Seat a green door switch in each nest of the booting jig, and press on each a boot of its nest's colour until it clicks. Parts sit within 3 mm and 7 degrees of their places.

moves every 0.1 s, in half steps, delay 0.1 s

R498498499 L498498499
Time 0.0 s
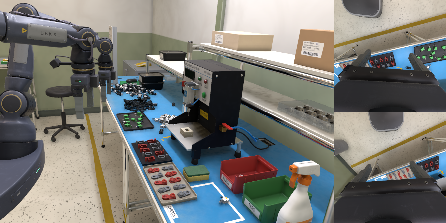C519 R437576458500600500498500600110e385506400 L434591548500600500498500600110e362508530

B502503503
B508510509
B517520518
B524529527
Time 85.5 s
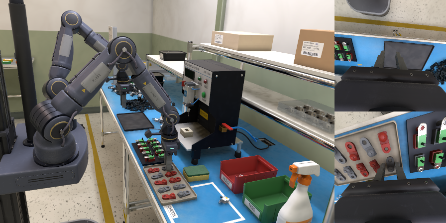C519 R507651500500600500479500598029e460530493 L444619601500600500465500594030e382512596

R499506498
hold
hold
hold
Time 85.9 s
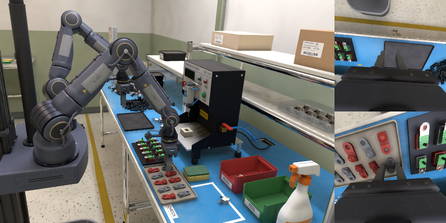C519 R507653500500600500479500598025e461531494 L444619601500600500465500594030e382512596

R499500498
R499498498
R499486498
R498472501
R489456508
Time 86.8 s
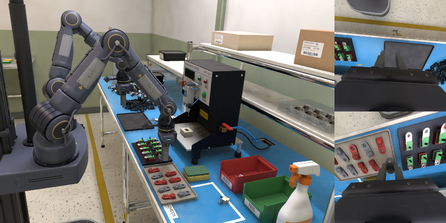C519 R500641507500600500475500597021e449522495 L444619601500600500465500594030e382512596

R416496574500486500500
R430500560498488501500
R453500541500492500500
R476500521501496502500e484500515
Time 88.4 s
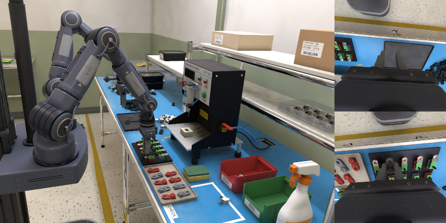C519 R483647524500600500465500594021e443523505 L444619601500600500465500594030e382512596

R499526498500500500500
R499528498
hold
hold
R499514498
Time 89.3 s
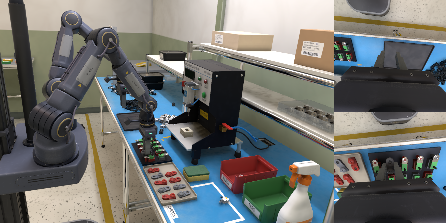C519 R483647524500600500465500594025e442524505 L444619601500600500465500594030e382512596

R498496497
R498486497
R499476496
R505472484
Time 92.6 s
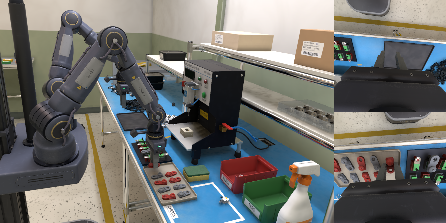C519 R493646497500600500463500593021e453521488 L444619601500600500465500594030e382512596

R513476586
R516490606
R515496612500502500500
R511498594
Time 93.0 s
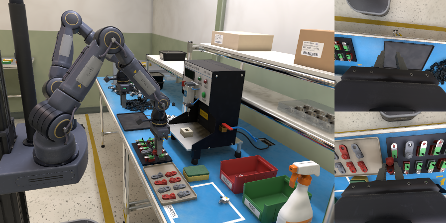C519 R497641520500600499465501593021e448524501 L444619601500600500465500594030e382512596

R509500568
R504500535
R501498512
hold
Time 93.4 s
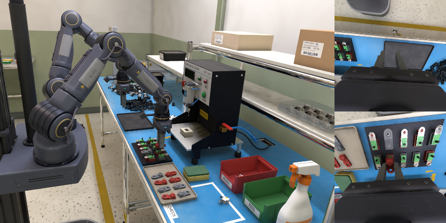C519 R499641530500600499465500594021e448527506 L444619601500600500465500594030e382512596

hold
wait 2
R500504497
R500512497
R499518498
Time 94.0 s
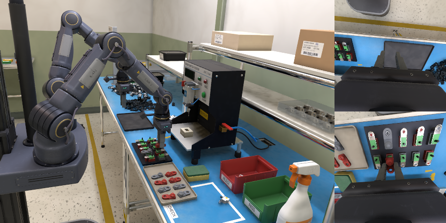C519 R499641530500600500465500594021e448528506 L444619601500600500465500594030e382512596

R499522498
R498522497
R499520498
R499518498
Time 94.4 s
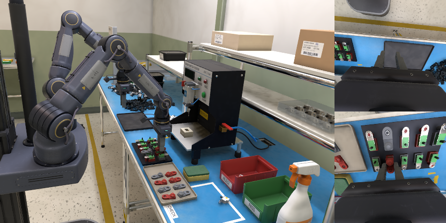C519 R499646530500600500465500594021e450530507 L444619601500600500465500594030e382512596

R499524498
R499526498
R499528498
hold
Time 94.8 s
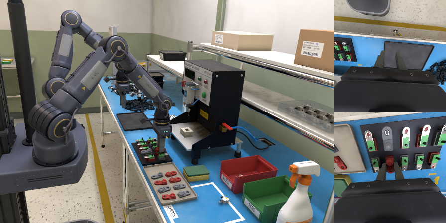C519 R499647530500600500465500594021e451531507 L444619601500600500465500594030e383512596

hold
R499514498
R498502497500500500510
R498500497500500500507
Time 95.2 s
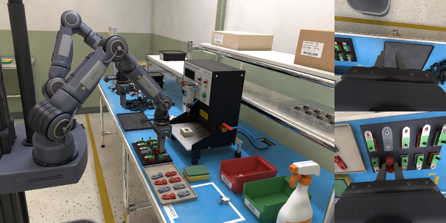C519 R499647530500600500465500594021e450531507 L444619601500600500465500594030e382512596

hold
hold
R499496498
R499486498
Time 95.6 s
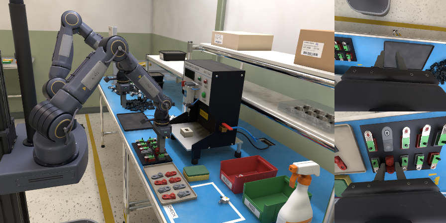C519 R499647530500600500465500594028e450531507 L444619601500600500465500594030e382512596

R499474496
R499470483500502500500
R501474464500504500500e493480480
R505484434501506502500e500478467
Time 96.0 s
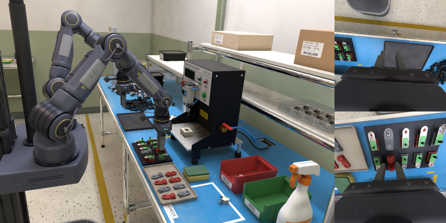C519 R499643528500600500465501594028e449528505 L444619601500600500465500594030e382512596

R506494405501508502500
R506500385500510500500
R504502374500510500500
R505508371500510500500
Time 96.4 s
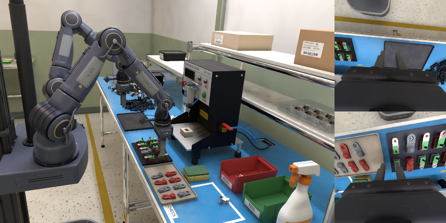C519 R500641510500600500471500596028e450523495 L444619601500600500465500594030e382512596

R507514377499510498500
R505520388499510498500
R502522410500508500500
R501518442
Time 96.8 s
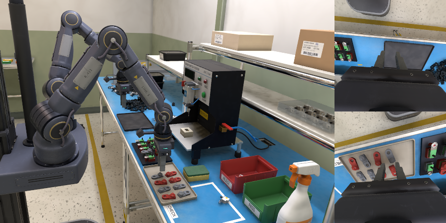C519 R501644483500600500478500598028e456521481 L444619601500600500465500594030e382512596

R500510467500502500500
R500502487
hold
hold
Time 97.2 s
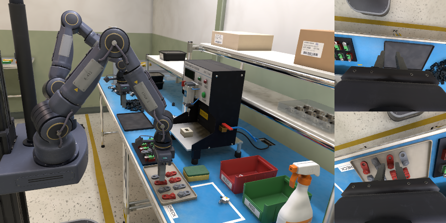C519 R501646474500600501480499598028e458522475 L444619601500600500465500594030e382512596

R497500500
hold
R497506500
R497512500
R499520498
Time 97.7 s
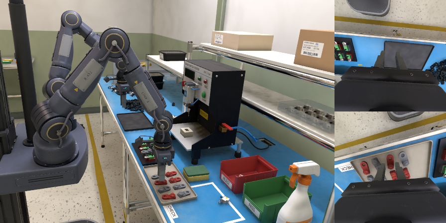C519 R501647474500600500480500598028e459522476 L444619601500600500465500594030e382512596

R499526498
R500522500
R497514500500500500472
hold
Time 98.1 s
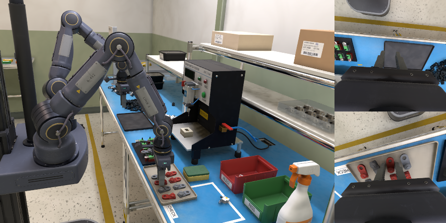C519 R501652474500600500480500598028e462525476 L444619601500600500465500594030e382512596

R499500498
hold
hold
hold
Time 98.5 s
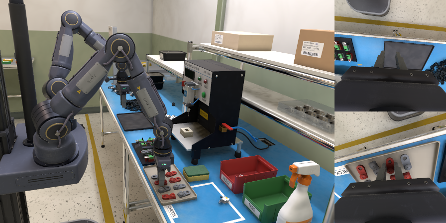C519 R501653474500600500480500598021e463526476 L444619601500600500465500594030e382512596

R497498500
R497488500
R498472501
R496454511
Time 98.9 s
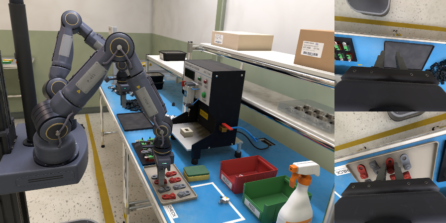C519 R501651474500600500480500598021e462525476 L444619601500600500465500594030e382512596

R488446527500498500500e458470517
R477458555500492500500
R467474583500490500500
R462488602500488500500
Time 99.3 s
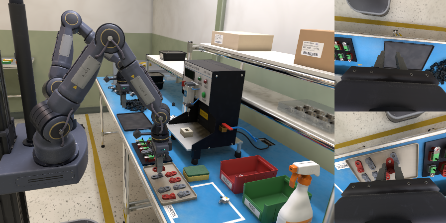C519 R496641486500600500476500597021e451518482 L444619601500600500465500594030e382512596

R458496610500486500500
R459500604500488500500
R463500591500490500500
R474500562500492500500
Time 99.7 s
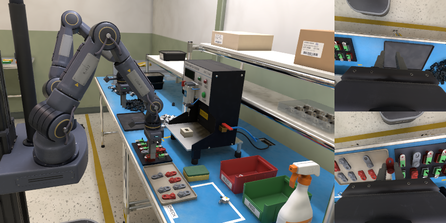C519 R489641507500600500468500595021e446518492 L444619601500600500465500594030e382512596

R485498534
R492498513503498500500
hold
hold
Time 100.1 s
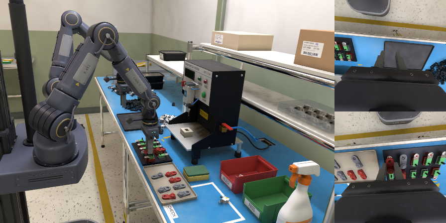C519 R486641514500600500465500594021e443519496 L444619601500600500465500594030e382512596

hold
hold
R499506498
R500512497
R500518497
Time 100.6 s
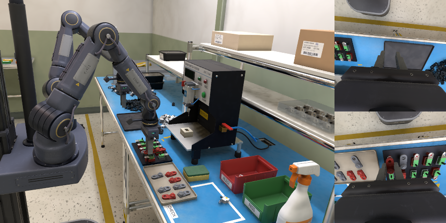C519 R486642514500600500465500594021e444519496 L444619601500600500465500594030e382512596

R499522498
R497522500
R499520498
R499518498
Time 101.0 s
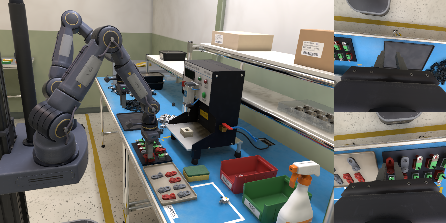C519 R487646514500600500465500594021e446522498 L444619601500600500465500594030e382512596

R499524498
R499526498
R499528498
hold
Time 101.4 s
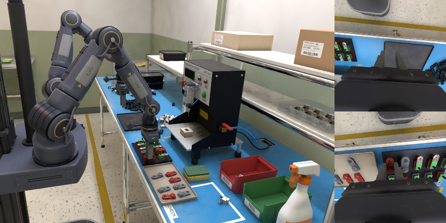C519 R487647514500600501465500594021e447522498 L444619601500600500465500594030e383512596

hold
R499514498e501510512
R499502498500500500510
R499500498500500500507
hold
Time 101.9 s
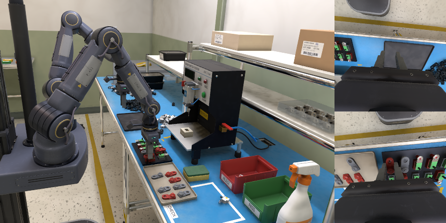C519 R487647514500600500465500594021e446522499 L444619601500600500465500594030e382513596

hold
hold
hold
R499496498
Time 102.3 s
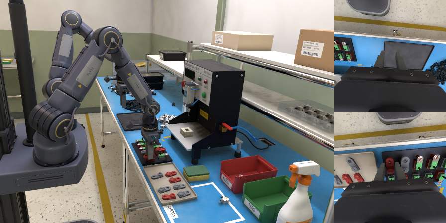C519 R487647514500600500465500594028e446522499 L444619601500600500465500594030e382512596

R499486498
R501476494
R508472484
R518474471
